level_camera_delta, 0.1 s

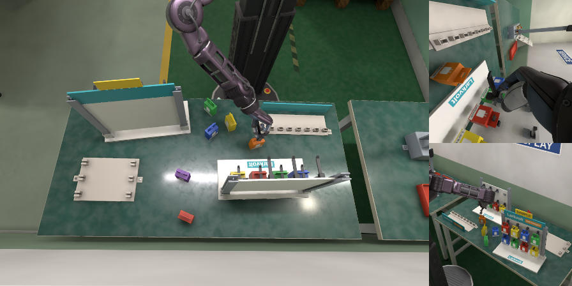R 200 741 303, 1 75 -66, 100 -1 1, 3, tips 12 28 104, 14 50 105, 5 38 53, -8 35 48, -18 34 44. Base. Camera 920, 4 94 34, 100 -4 0

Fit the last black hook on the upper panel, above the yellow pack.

R485476468501499500497t503522491i503478490m500499501r500500501l500500500 B500500500
